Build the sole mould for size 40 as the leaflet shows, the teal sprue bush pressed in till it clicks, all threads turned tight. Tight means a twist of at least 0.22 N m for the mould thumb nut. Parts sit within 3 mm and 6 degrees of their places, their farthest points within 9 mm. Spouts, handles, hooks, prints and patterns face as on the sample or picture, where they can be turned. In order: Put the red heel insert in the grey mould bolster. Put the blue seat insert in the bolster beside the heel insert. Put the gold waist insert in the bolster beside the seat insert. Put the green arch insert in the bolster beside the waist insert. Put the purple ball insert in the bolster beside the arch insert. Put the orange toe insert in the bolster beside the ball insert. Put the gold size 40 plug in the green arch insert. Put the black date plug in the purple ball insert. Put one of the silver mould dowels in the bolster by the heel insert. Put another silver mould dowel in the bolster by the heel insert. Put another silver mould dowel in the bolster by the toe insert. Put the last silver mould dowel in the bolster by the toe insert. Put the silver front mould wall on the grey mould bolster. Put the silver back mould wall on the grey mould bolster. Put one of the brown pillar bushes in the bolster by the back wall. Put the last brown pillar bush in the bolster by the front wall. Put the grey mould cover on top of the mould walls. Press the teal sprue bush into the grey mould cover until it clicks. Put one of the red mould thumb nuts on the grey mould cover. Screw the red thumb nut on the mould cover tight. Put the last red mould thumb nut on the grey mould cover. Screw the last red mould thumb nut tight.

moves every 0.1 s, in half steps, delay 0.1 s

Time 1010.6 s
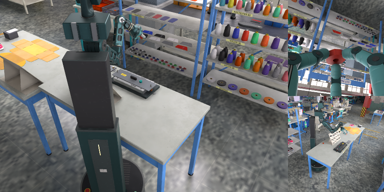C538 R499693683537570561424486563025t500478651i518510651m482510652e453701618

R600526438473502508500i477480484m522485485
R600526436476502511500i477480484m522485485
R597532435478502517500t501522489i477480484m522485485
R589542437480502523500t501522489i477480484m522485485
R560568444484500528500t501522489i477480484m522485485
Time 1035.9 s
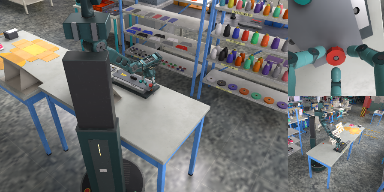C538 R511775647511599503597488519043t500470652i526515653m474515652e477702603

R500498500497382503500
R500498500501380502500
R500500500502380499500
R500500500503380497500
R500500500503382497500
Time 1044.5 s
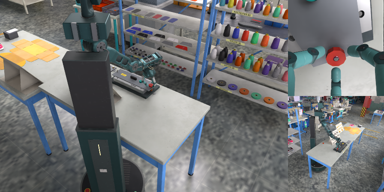C538 R512775647511599504595488530044t500470652i527515652m474515652e478699605

R500498500499380502500t500500501
R500500500502380499500
R499500498504382499500
R499500498504382499500
R500500500501382498500
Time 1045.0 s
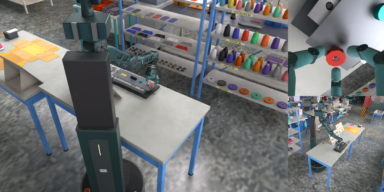C538 R512775647501599512518488598044t500470653i526515652m474515652e472702607

R500500500499382498500
R501500502499380498500
R500500500500382500500
R500500500500382500500
R500500500500380500500
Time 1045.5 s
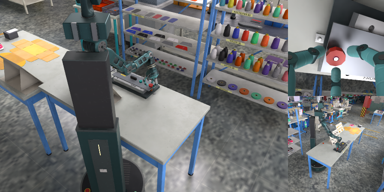C538 R512775647490599508423487562044t500470653i526515652m474515652e464711599

R498500501500380500500
R498500501499382498500
R500500500501386498500
R502502499502402499500
R502504499502422499500
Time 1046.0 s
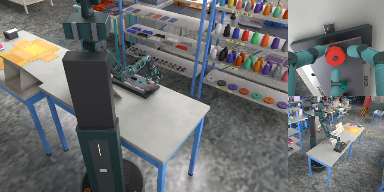C538 R511775647489599495408488463044t500470653i526515652m474515652e460717591

R500504500500456500500
R500502500500484500500
hold
hold
R499502498t500503500i498499501m502499501
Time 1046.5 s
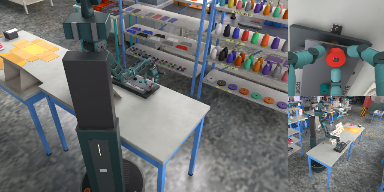C538 R512776647490599493422488439044t500470653i526515652m474515652e461718590

Rt500506500i496498501m504498501
R500502500500502500500i496498500m504498500
Rt500506500i495497500m505497500
R498500501500502500500t500501500i495497500m505497500
R498500499500504500500i495497500m502499500
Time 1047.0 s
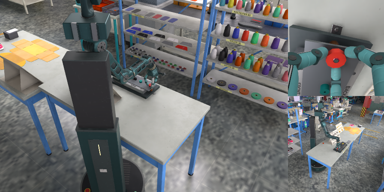C538 R512776647490599493421488440033t500476653i522512653m479512653e460718590

R499500498500510500500t500506498i495497498m506497498
R500500500500518500500t500516493i485491491m516490491
R500500500498540501500t500523489i476486484m526485484
R499500498498566501500t500522489i476486485
R499500498500588500500t500524489i474485484m527484483
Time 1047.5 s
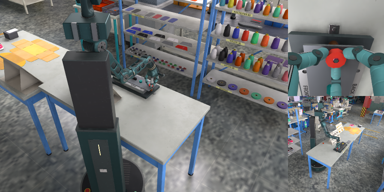C538 R512776647488599496407487466029t500477652i519511652m480511652e460717592

R499498498500604500500t500521490i477486486m525485485
R499498498500610500500m525485485
R499500498498612501500t500522489i476485485m526484484
R498498499498612501500t500524488i473484482m528483481
R498498499500612500500m528483481
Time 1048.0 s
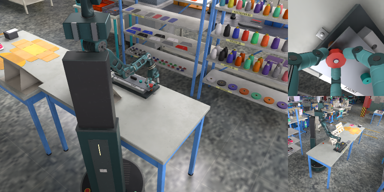C538 R512776647490599507420488558029t500477652i519511652m480511652e464711600

R498498499500612500500m528483481
R498498499501612502500i473484483m528483482
R498498499501610502500
R498498501501612502500
R498498501500612500500
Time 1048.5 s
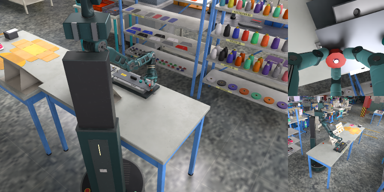C538 R511777647501599513507487599028t500477652i519511652m480511652e472702607

R498498501500610500500
R498498501501610502500
R498498501501612502500m528482481
R500498500500612500500m528482481
R500498500500612500500m528482481
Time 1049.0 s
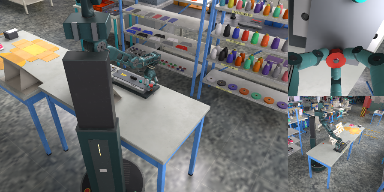C538 R511777647511599505588488546028t500477652i519511652m480511652e477699605

R500498500502612499500m528482482
R500500500502612499500m528482481
R500498500502610499500m528482481
R500498500500612500500m528482481
R500500500499612498500i473484482m528482481
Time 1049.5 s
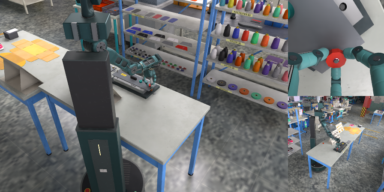C538 R511777647510599493586488451028t500477652i519511652m480511652e474708597

R500500500499612498500i473483482m527482481
R500498500501612498500i473483482m528482481
R501498498501612498500i473483482m527482481
R501498498499612498500i473483482m527482481
R499498498499610498500i473483482m527482481
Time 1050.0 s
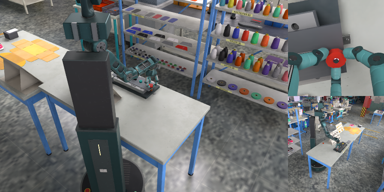C538 R512777647499599488504488401028t500477652i519511652m480511652e466716590

R499498498499596498500i473483482m527482481
R499498498499576498500i473483482m527482481
R500498500499544496500i473483482m527482481
Ri473483482m527482481
Ri473483482m527482481
